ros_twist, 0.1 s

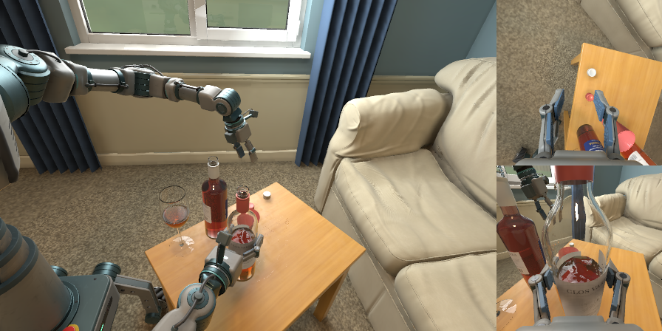R 571 42 649, 50 85 -14, 86 -50 3, 72. L 610 379 662, 33 3 -94, 64 -75 19, 52. Camera 517 -371 1174, 10 80 -59, 99 -10 4

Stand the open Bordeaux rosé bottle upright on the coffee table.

right_twist: {linear: {x: 0.003, y: -0.002, z: -0.060}, angular: {x: 0.01, y: 0.05, z: -0.01}}
right_gripper: {position: 0.062}
left_twist: {linear: {x: 0.000, y: 0.000, z: 0.000}, angular: {x: 0.00, y: 0.00, z: 0.00}}
left_gripper: {position: 0.052}
